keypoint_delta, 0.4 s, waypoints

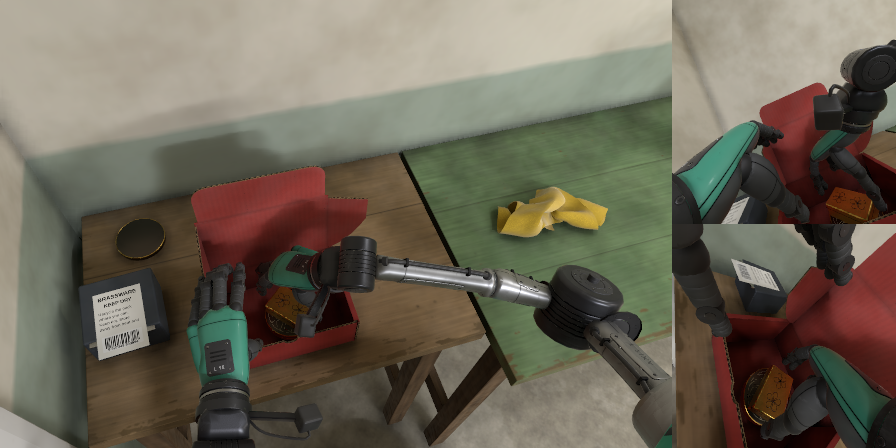R -46 783 382, 0 100 0, -86 0 50, 89, tips 15 -5 124, 23 99 125, 6 98 125, -10 41 59, -21 39 54. L -103 674 316, 6 67 74, 26 70 -66, 96, tips 15 12 123, 21 -105 124, 4 -106 125, -13 -107 122, -28 -104 102. Base. Camera 851, 3 82 57, 100 -4 0

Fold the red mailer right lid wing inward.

R571451507478507483490493523t500493499i500506500m500508500r500499507l501500504 L532547529497458571492419513t500500500i500500500m500500500 B500500500
